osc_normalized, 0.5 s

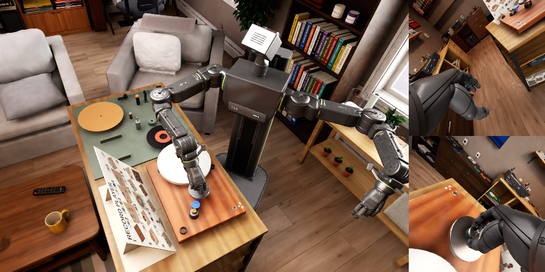R 571 -24 109, 0 1 -100, 56 83 1, 21, tips 12 21 104, 19 55 106, 5 54 105, -9 36 47, -18 35 43. L 401 567 175, 0 0 -100, -94 35 0, 43, tips 12 -12 104, 20 -67 105, 5 -67 105, -8 -34 56, -18 -33 50. Base. Camera 1131 220 1067, -63 -27 -73, -45 89 6

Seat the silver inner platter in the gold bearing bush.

[0.000, 0.001, -0.069, 0.000, 0.000, 0.000, 0.85, 0.000, 0.000, 0.000, 0.000, 0.000, 0.000, 0.000, 0.000, 0.000, 0.000, 0.000, 0.000, 0.000, 0.000, 0.000, 0.000, 0.000, 0.000, 0.000, 0.000, 0.000, -0.06, 0.000, 0.000, 0.000, 0.000, 0.000, 0.000, 0.000, 0.000, 0.000, 0.000, 0.000, 0.000, 0.000, 0.000, 0.000, 0.000, 0.000, 0.000]
